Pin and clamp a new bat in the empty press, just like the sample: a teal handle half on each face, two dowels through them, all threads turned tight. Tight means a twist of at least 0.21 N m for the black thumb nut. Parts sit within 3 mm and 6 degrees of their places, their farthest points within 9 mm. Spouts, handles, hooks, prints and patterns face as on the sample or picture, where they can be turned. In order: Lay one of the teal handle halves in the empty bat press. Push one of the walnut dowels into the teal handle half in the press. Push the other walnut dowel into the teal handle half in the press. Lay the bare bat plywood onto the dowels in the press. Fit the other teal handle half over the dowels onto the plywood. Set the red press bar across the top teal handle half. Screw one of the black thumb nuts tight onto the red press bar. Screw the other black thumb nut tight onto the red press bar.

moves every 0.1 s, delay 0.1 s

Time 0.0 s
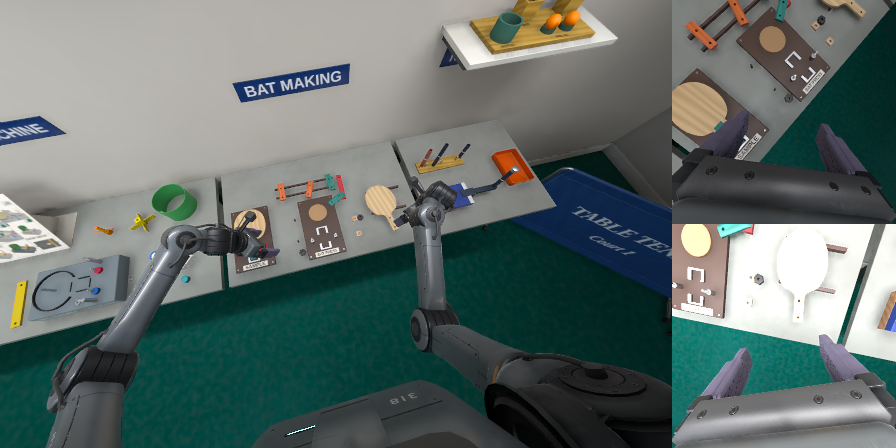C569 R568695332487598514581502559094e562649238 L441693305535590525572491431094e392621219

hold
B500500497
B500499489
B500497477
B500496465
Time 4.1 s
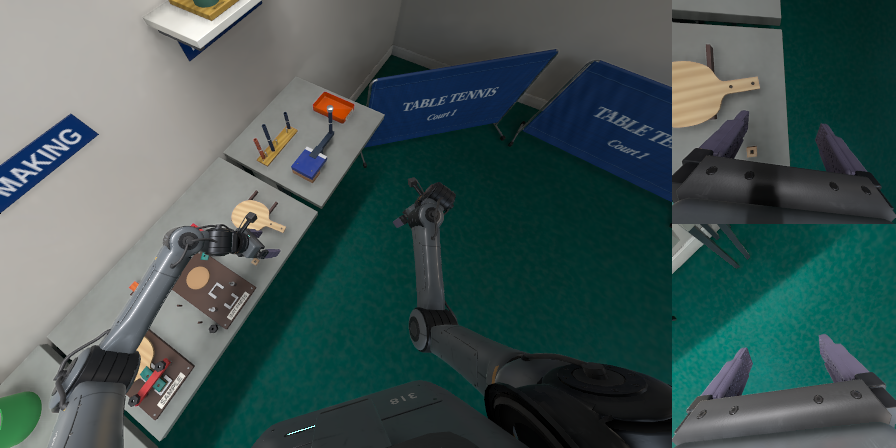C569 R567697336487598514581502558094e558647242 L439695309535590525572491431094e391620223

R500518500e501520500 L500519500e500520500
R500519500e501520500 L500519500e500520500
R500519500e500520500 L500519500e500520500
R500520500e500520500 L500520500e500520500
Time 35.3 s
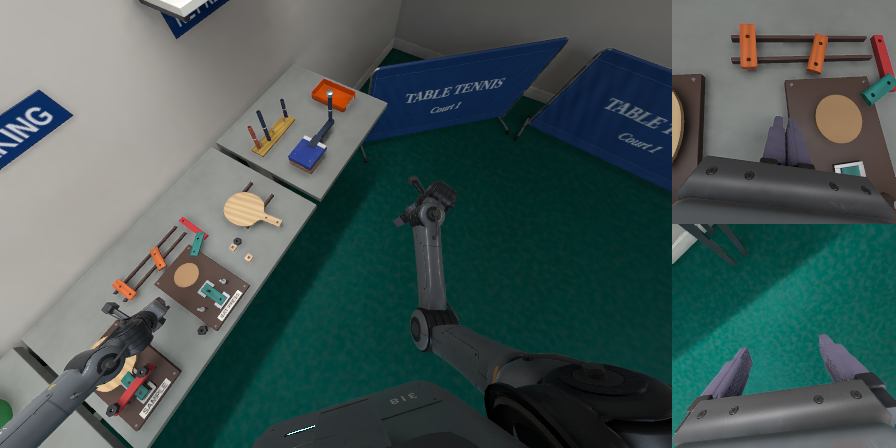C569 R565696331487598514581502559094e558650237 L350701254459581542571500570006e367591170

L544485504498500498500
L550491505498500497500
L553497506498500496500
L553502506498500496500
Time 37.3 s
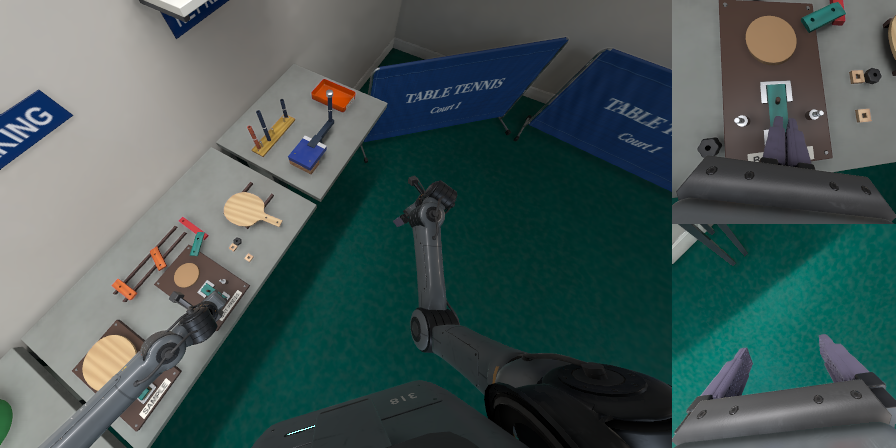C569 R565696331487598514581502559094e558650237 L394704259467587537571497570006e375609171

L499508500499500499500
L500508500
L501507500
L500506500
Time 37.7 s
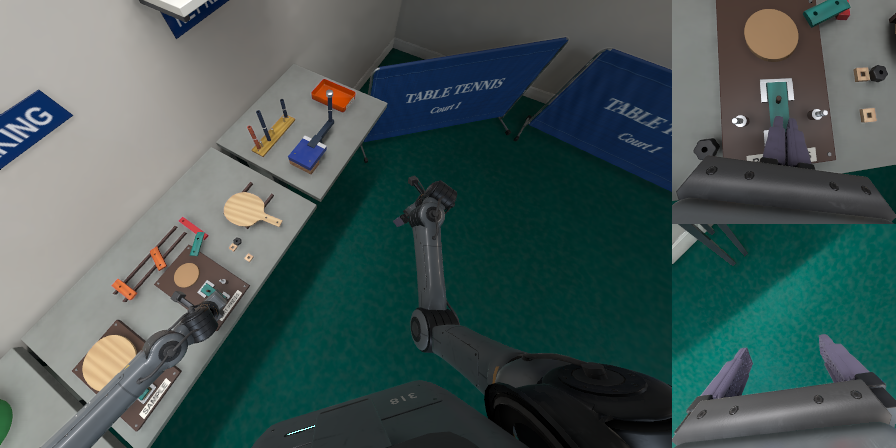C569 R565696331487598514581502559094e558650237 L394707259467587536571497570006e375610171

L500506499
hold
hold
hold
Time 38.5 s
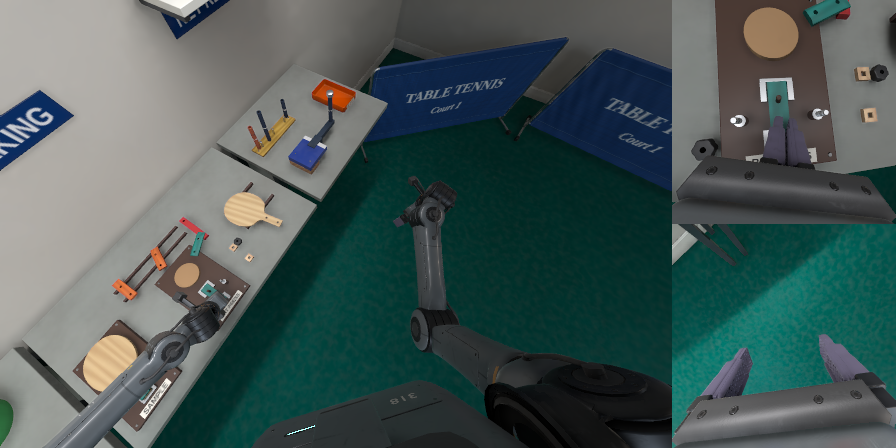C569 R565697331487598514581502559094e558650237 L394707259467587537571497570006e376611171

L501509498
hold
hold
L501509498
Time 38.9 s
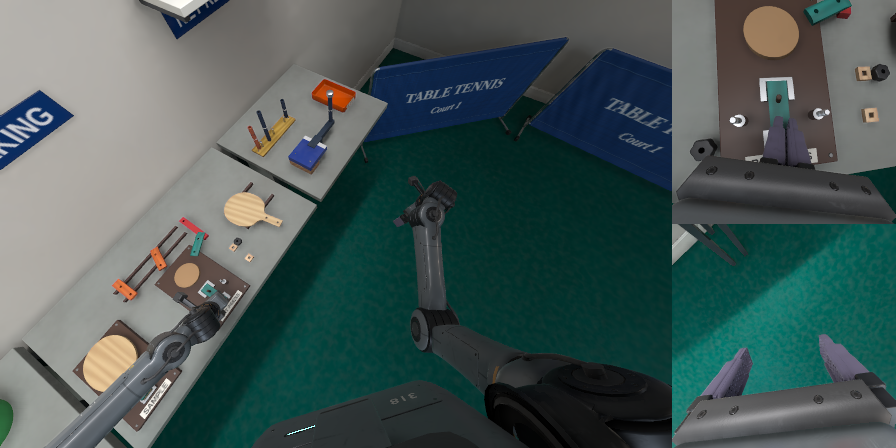C569 R565697331487598514581502559094e559650237 L394708259467587537571497571006e376611171

L501511498
L501512498
L501512497
hold
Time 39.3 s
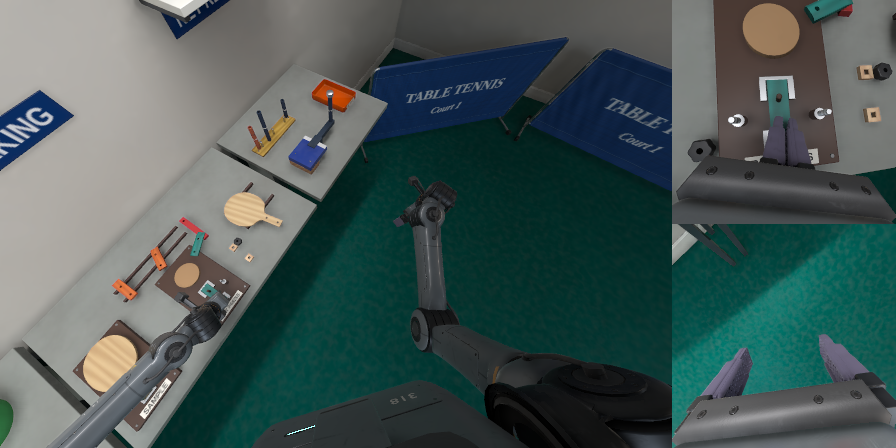C569 R565697331487598514581502559094e559650237 L394709259467587537571497571007e376611172

hold
hold
L501505498
L500502499499501500517
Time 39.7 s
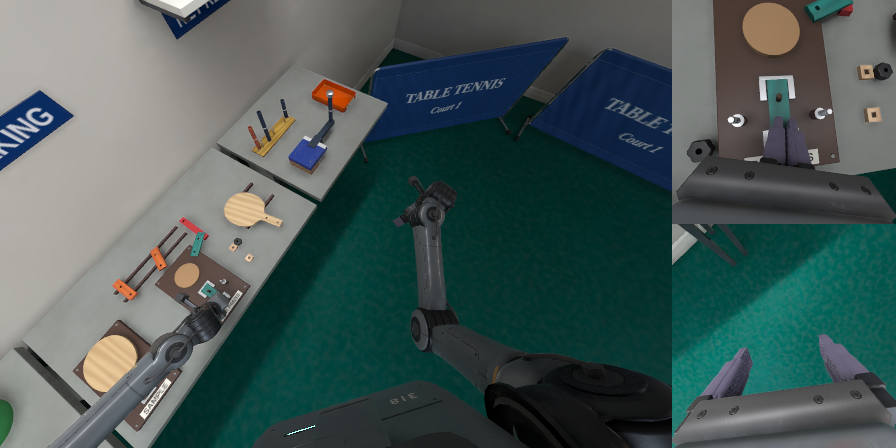C569 R565697332487598514581502559094e559650237 L394709259467587537571497571006e376612172

L500501500
hold
L500501500
hold
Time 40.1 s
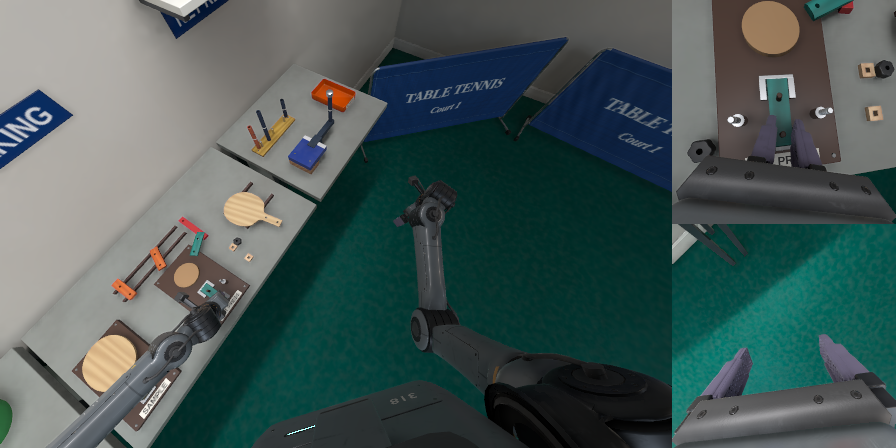C569 R565696331487598514581502559094e559650237 L394709258467587537571497570023e376611172

hold
hold
hold
hold
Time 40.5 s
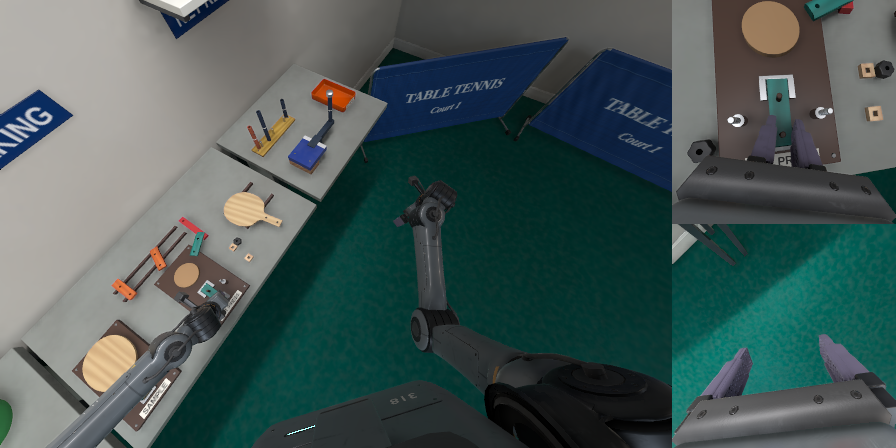C569 R565696331487598514581502559094e559650237 L394709258467587537571497570023e376611172

hold
L500494500
L500489500500500500476
L499486500499500501500
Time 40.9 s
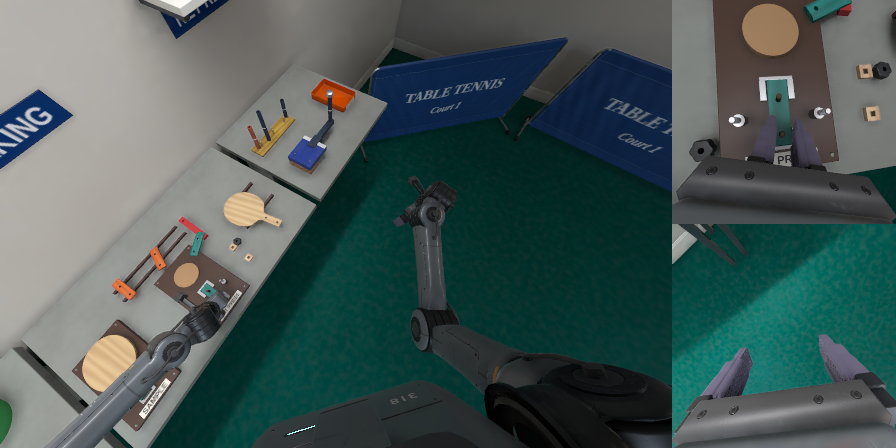C569 R565696331487598514581502559094e558650237 L394707259467587537571497570023e376611172

L499487501498500502500
L499492501
hold
hold
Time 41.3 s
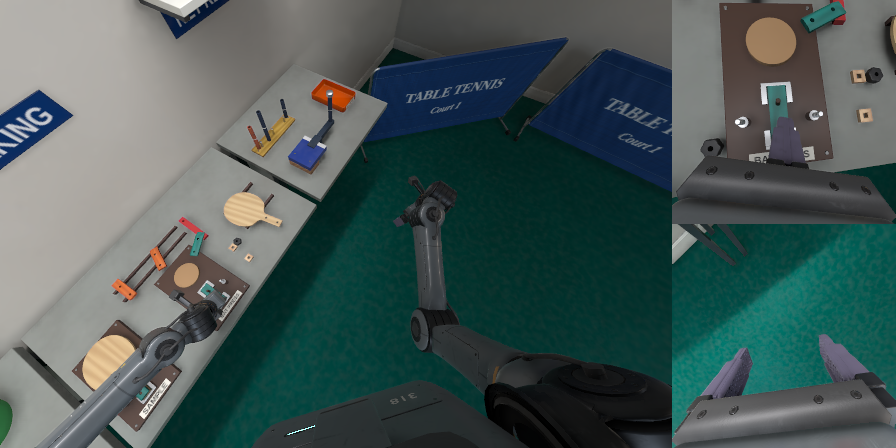C569 R565696331487598514581502559094e558650237 L393703259466587535571500570000e375609172

hold
hold
hold
L500501500
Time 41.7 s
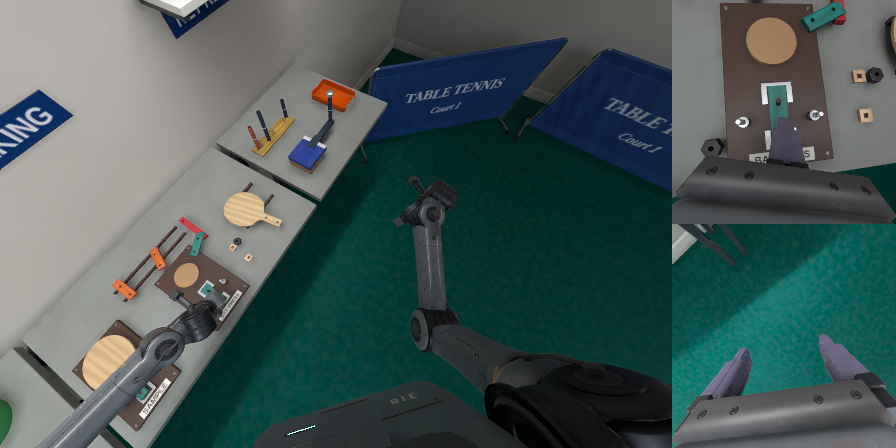C569 R565696331487598514581502559094e558650237 L393703259466587535571500570000e375609172

L501503500
L501504500
L500505500
L500505500
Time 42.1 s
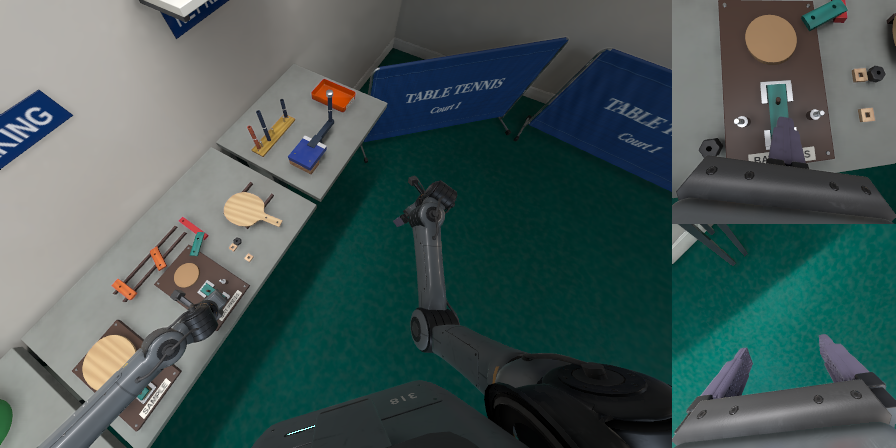C569 R565696331487598514581502559094e558650237 L394704259466587535571500570000e375610172

L500506500
L500505500
L500505500
L500500500
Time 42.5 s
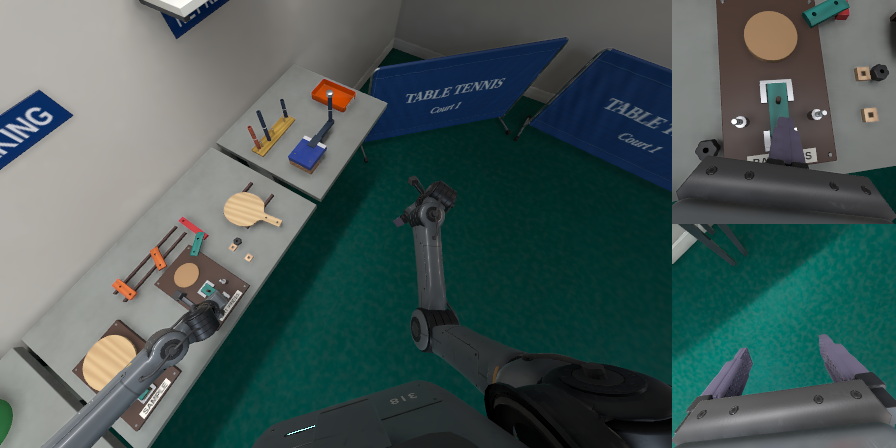C569 R565696331487598514581502559094e558650237 L394706259466587536572499570000e375611172

hold
hold
hold
hold
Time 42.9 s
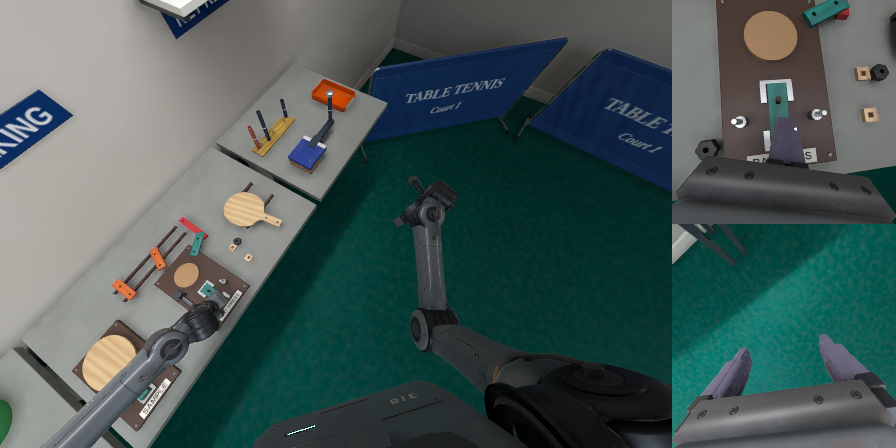C569 R565696331487598514581502559094e558650237 L394706259466587535571500570000e375611172

hold
L500497500500500500540
L500494500
L500493500
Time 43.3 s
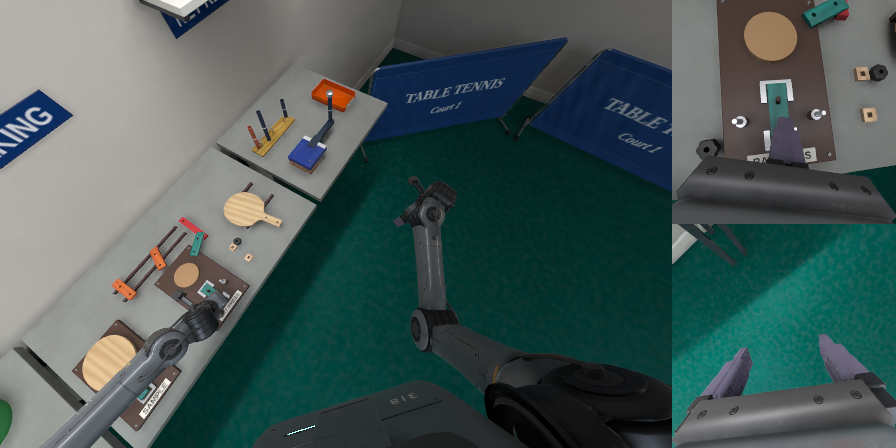C569 R565696331487598514581502559094e558650237 L394705259466587535571500570000e375610172

L500494500
L500496500
hold
L500500500
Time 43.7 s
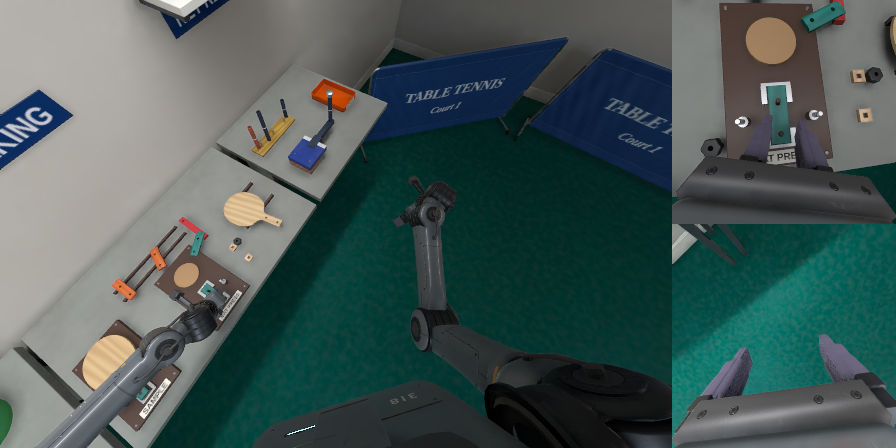C569 R565696331487598514581502559094e558650237 L394703259466587535571500570040e375609172

hold
hold
L500499500
L500496501
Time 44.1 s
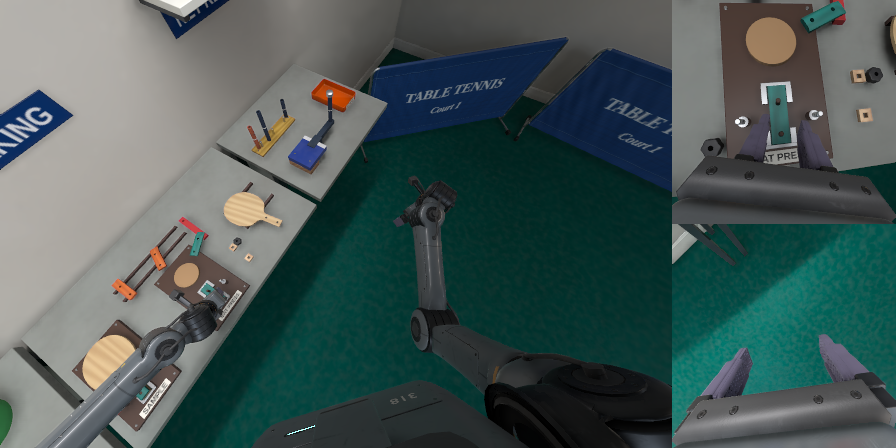C569 R565696331487598514581502559094e558650237 L394703259466587535571500570040e375609172

L501492504500499500500
L504490508500498501506
L508488516501497501500
L512487525501496501500
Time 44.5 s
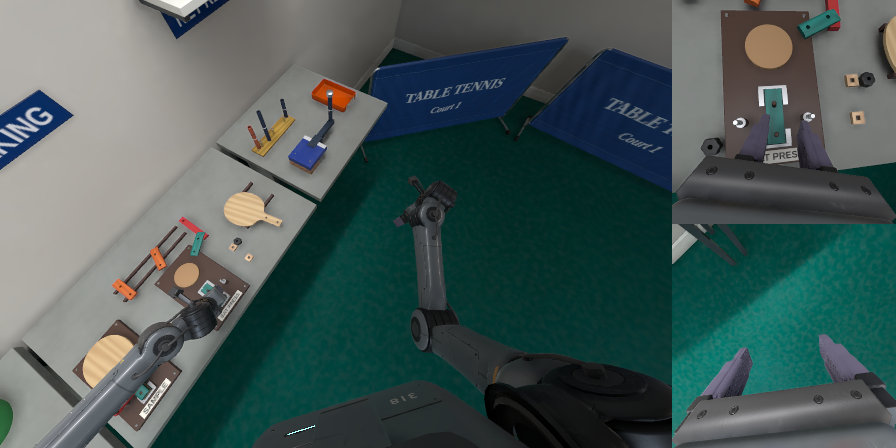C569 R565696331487598514581502559094e559650237 L395699261464587535570500571040e375610172

L516488534501495501500
L519490540501494502500
L521493543502494502500
L521496545502493502500
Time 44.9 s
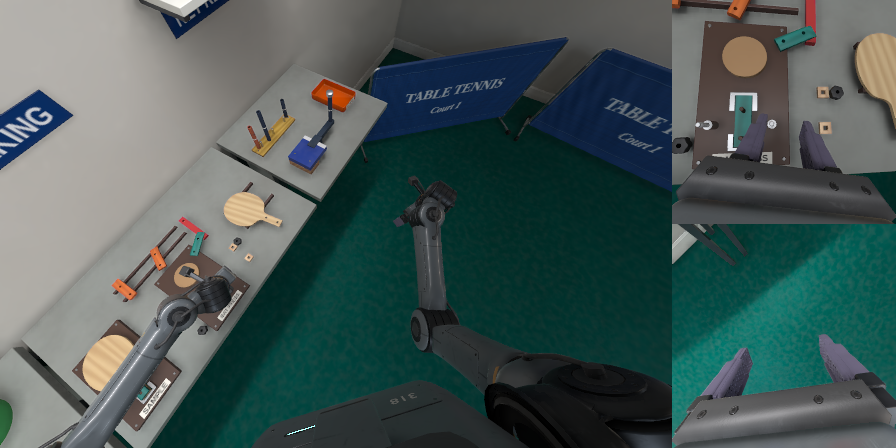C569 R565696331487598514581502559094e559650237 L402695277460585534564500577046e385625180

L521498546502493503500
L522499546502493503500
L521499546501493503500
L521500545501493502500
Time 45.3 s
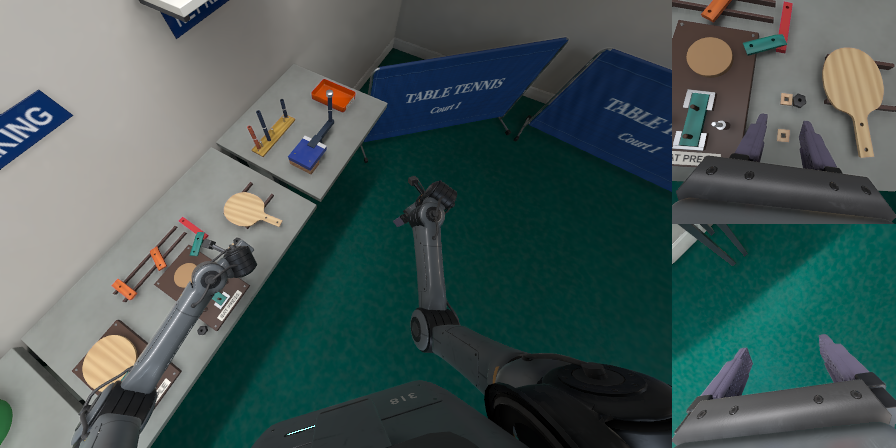C569 R565696331487598514581502559094e558650237 L411694297453583531555500583046e395634200

L521501545502493502500
L521502544502493503500
L521504544502493503500
L521507542501494502500
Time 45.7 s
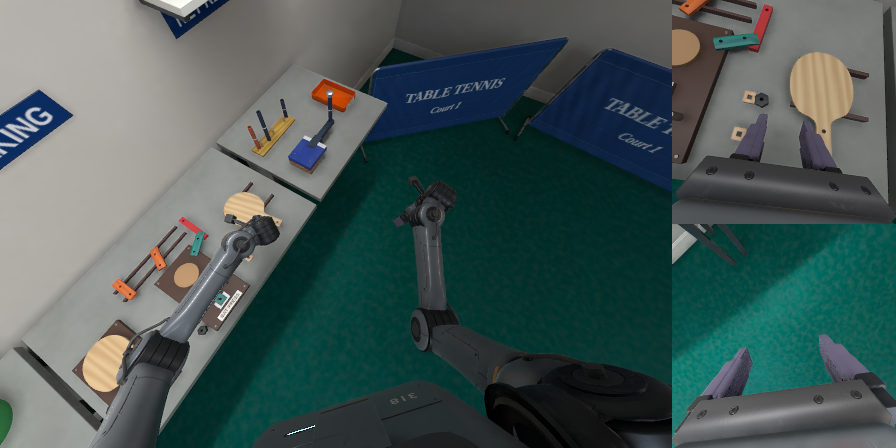C569 R565696331487598514581502559094e559650237 L420695317446580527546501589046e406634223

L518510536501495501500
L514512530501495501500
L509512521501497501500
L506512513501498501500
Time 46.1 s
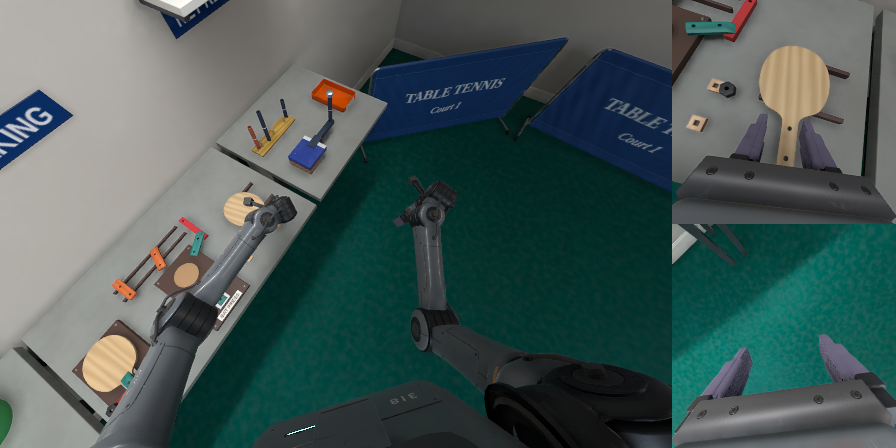C569 R565696331487598514581502559094e559650237 L427699333442578524538501592046e421629242

L503512505
L501509501
L500506500
hold
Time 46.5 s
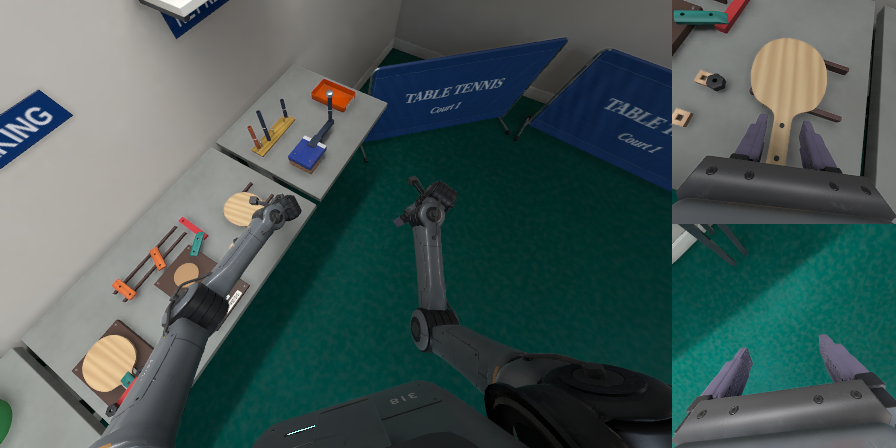C569 R565696331487598514581502559094e558650237 L428703335441578523537500593046e426627246

L500501500
hold
hold
hold
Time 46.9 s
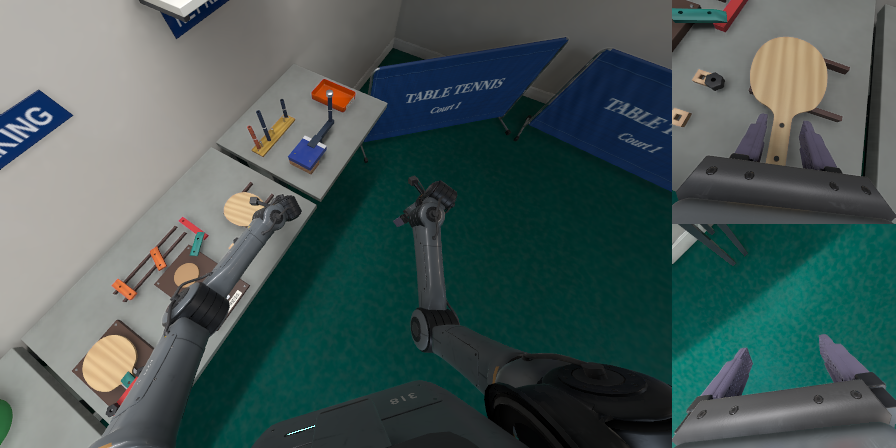C569 R565696331487598514581502559094e558650237 L429704335442578523537500593046e427627246

hold
L500503499
L500507499
L501511499500501500500
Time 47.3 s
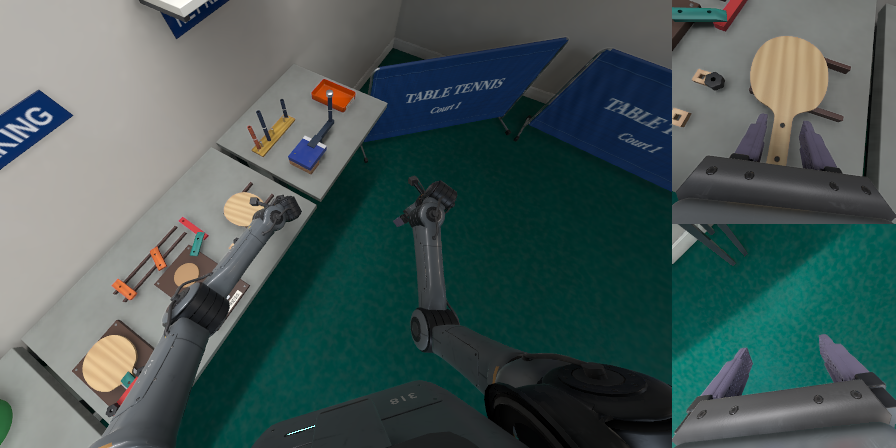C569 R565696331487598514581502559094e558650237 L428705335442578523537500593046e427627246

L501512500
L501511500
L501509500
L500506500
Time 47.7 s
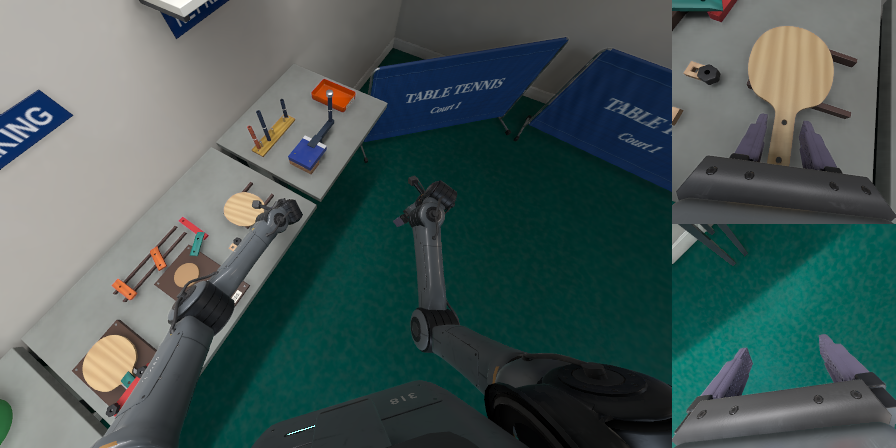C569 R565696331487598514581502559094e558650237 L429710335442578524538500592046e429627247

L500503500
L500501500
hold
L500500500500500500460
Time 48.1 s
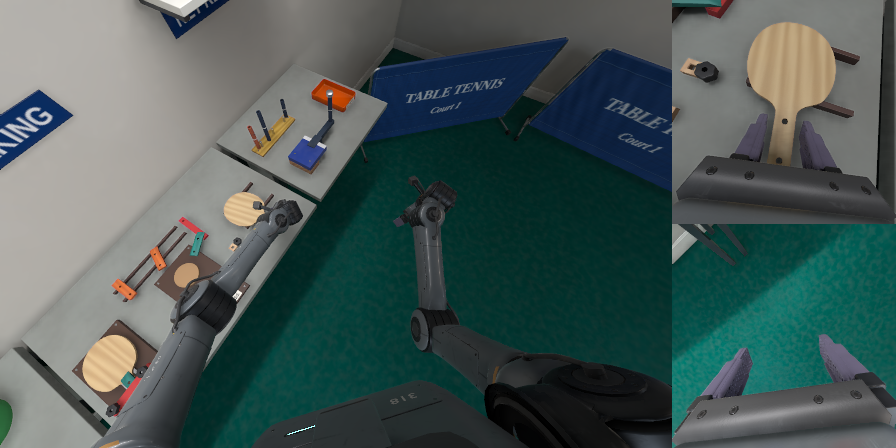C569 R565696331487598514581502559094e558650237 L429711335442578524538500592046e431627248

L500500500500500500460
L500500500500500500460
hold
hold
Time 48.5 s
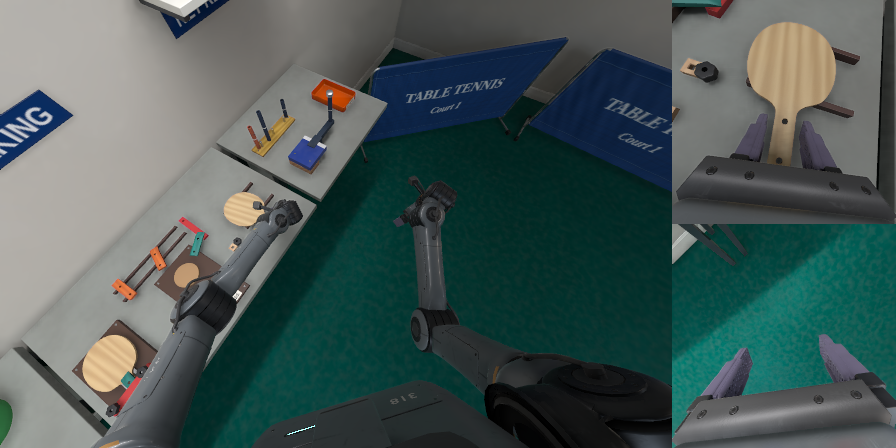C569 R565696331487598514581502559094e558650237 L429711335442578524538500592045e431627248

L500500500500500500461
hold
hold
hold
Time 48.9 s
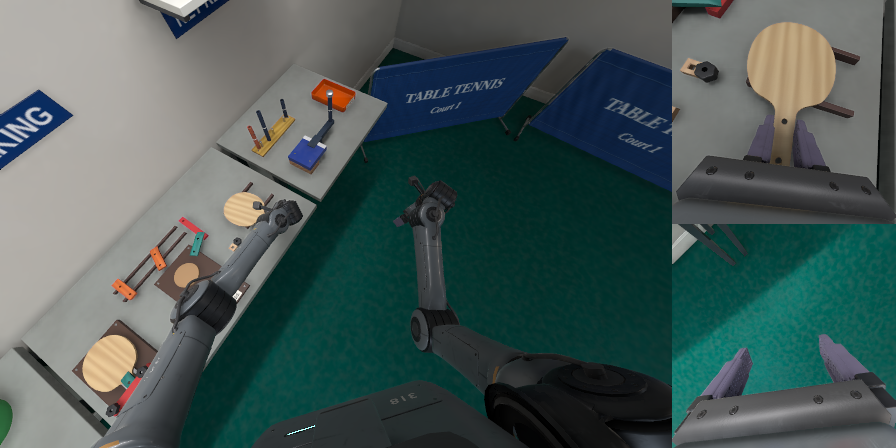C569 R565696331487598514581502559094e558650237 L429711335442578524538500592029e430627248

hold
hold
hold
L500498500
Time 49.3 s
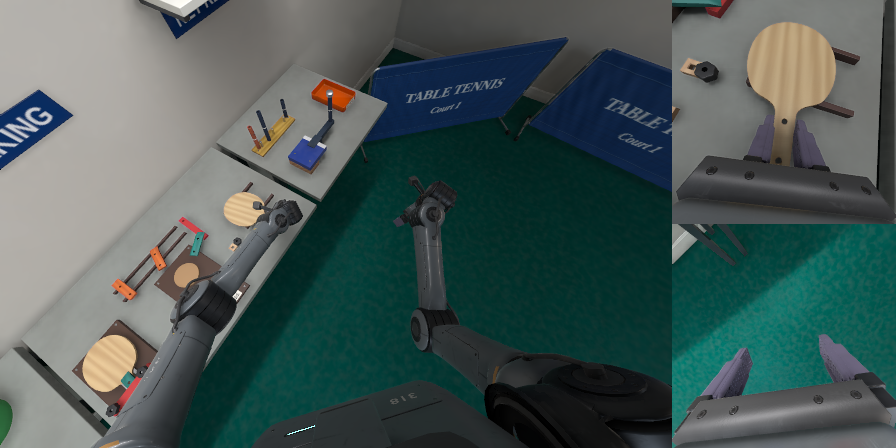C569 R565696331487598514581502559094e558650237 L429711335442578524538500592029e430627248

L500496500
L500491500
L499485498
L495480493
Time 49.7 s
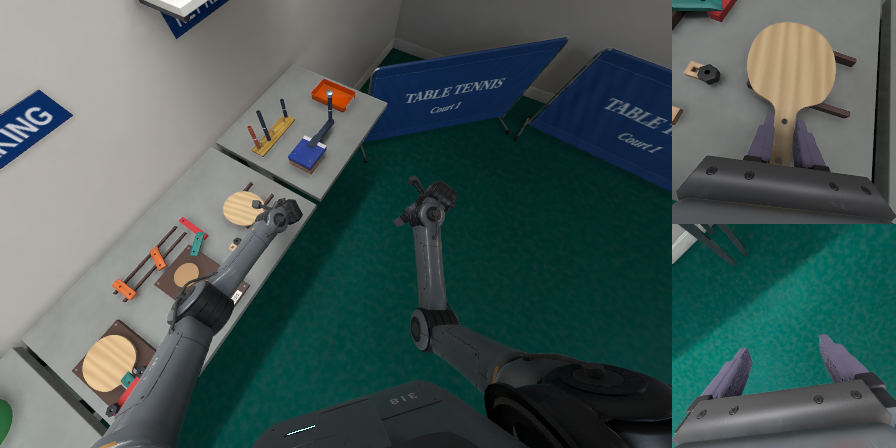C569 R565696331487598514581502559094e558650237 L429708335442578524538500592029e429627247

L492477488500501500500
L487477479
L482480470500501500500
L477485462500502501500
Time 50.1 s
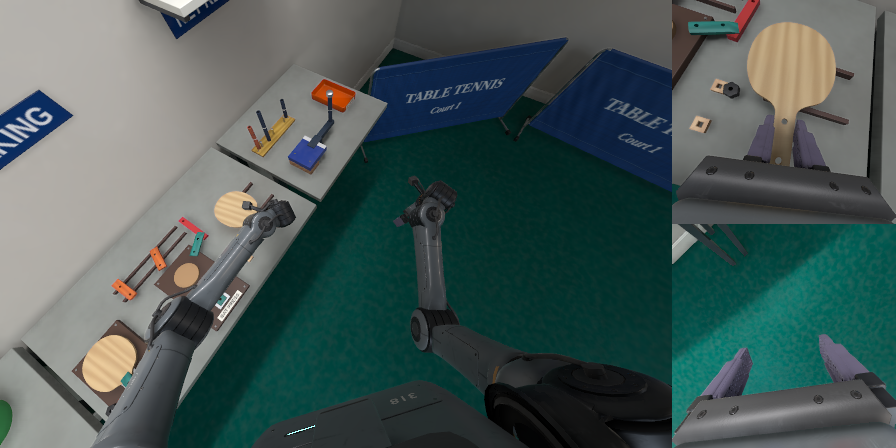C569 R565696332487598514581502559094e558650237 L425698327443578525539500592029e418629239

L474489457500502501500
L473493454499502500500
L472496454499502500500
L472498453500502501500
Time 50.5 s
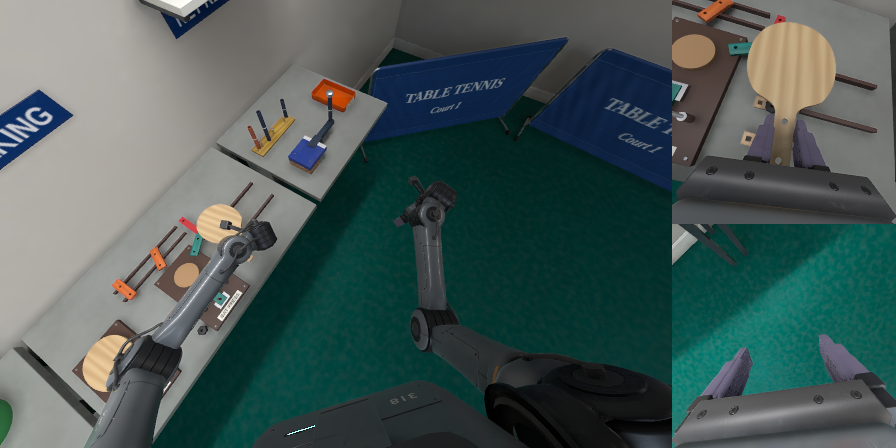C569 R565696331487598514581502559094e558650237 L414694308444578527543500590029e403633220

L472499453500503501500
L472501453500503500500
L472502453500502500500
L472503454500502500500
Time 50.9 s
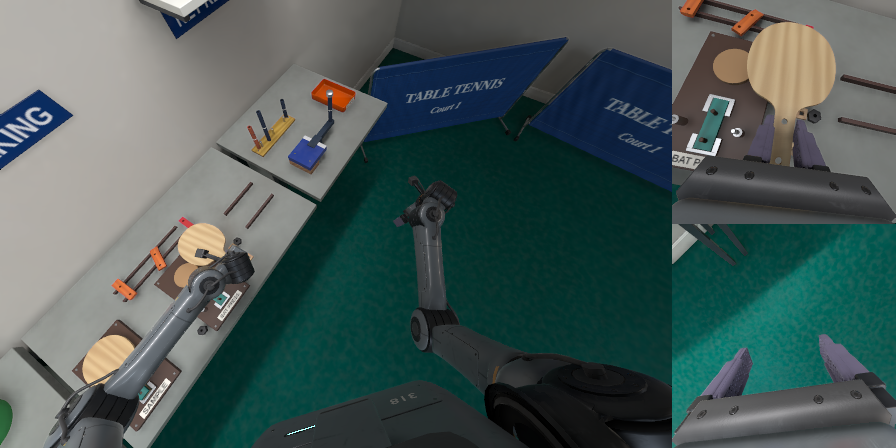C569 R565696331487598514581502559094e558650237 L401694287444578529547500588029e390629200

L473505456500502500500
L476508460500502500500e472463477
L480510466500502500500
L486512475
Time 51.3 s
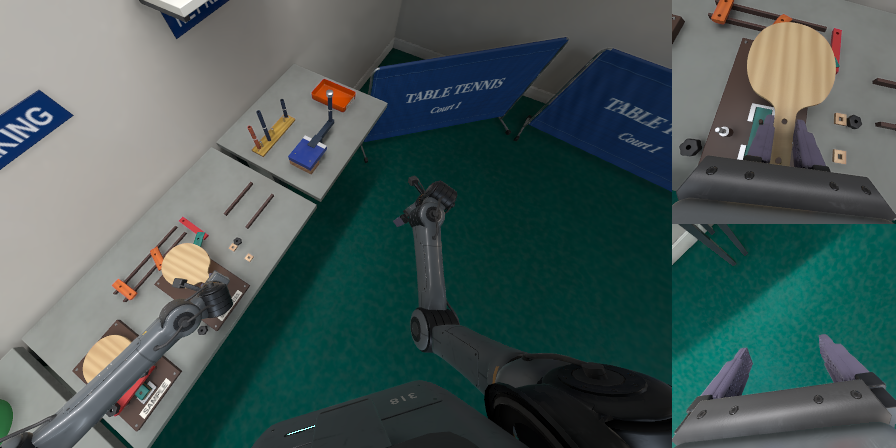C569 R565696331487598514581502559094e558650237 L390696268445578531549500587029e376615186

L489513484
L494512492500500501500
L498509496
L500506499
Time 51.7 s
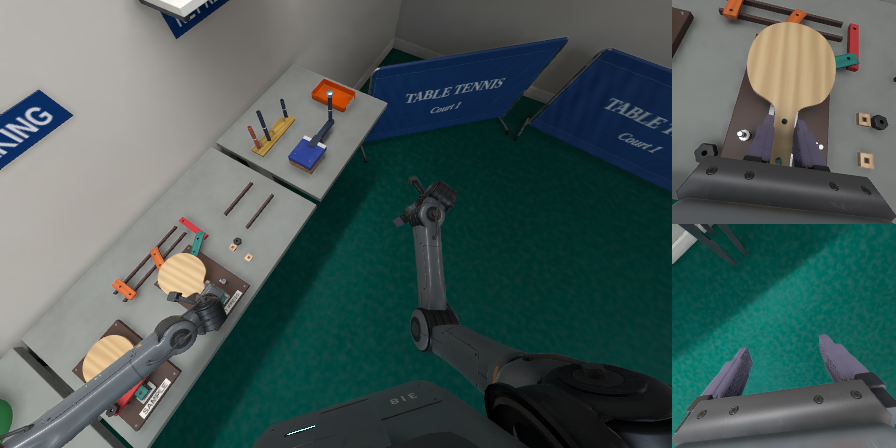C569 R565696331487598514581502559094e558650237 L386701262445578531550500587029e372607186

L500504500
hold
hold
hold
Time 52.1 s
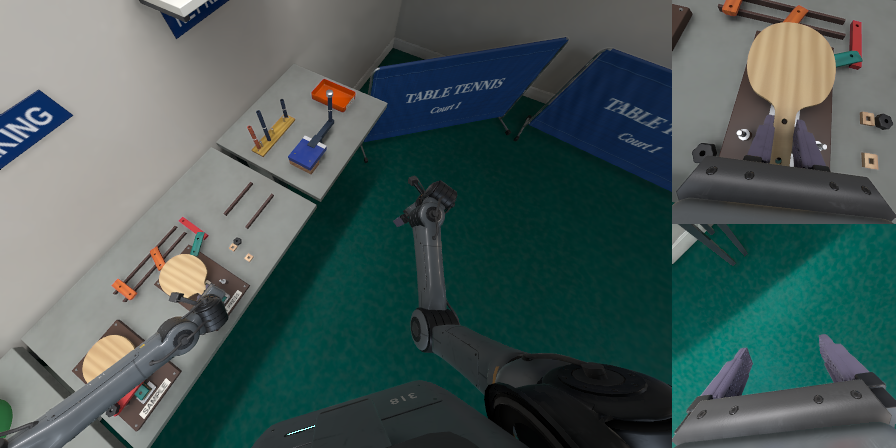C569 R565696331487598514581502559094e558650237 L386703262445577531550500587029e372607186

hold
hold
hold
hold
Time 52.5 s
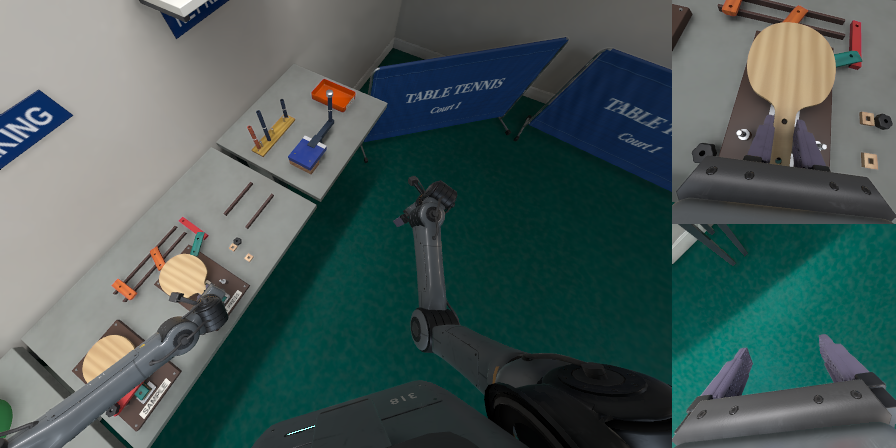C569 R565696331487598514581502559094e558650237 L386703262445577532550500587029e372607186

L500503502500501500500
L499506502
L499507502
L500506500
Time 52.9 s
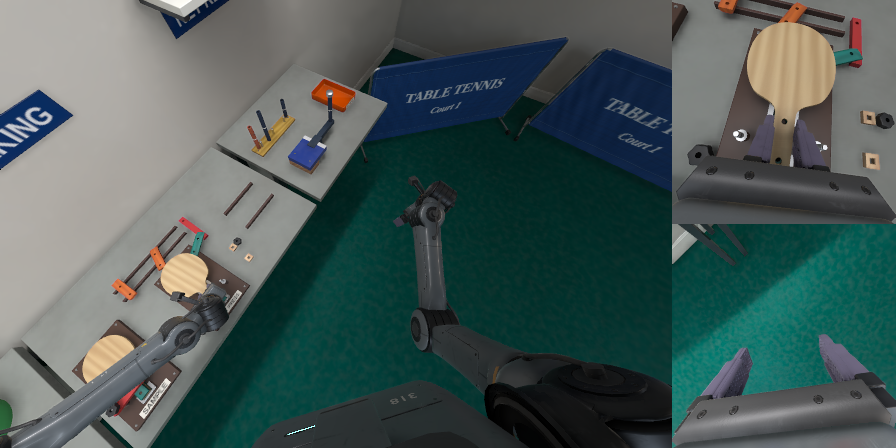C569 R565696331487598514581502559094e558650237 L386705262446578532551500586029e372608187

L500505500
L500504500
hold
hold
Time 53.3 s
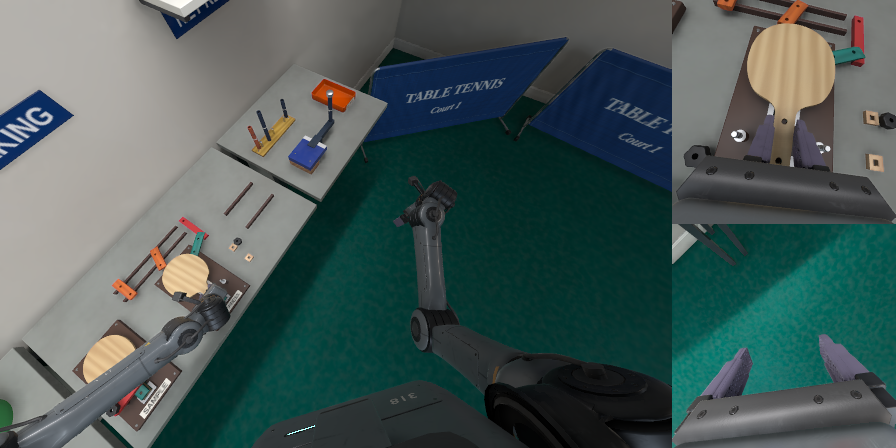C569 R565697331487598514581502559094e559650237 L386706262445577532551500586029e372608188

hold
L501504499
L501505499
hold
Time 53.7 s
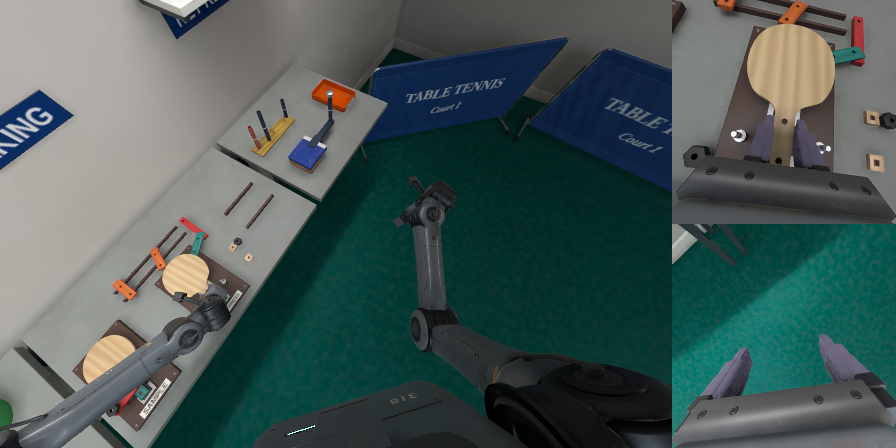C569 R565697331487598514581502559094e559650237 L386707262445577532551500586029e372608188

L501503499
hold
hold
L499502500
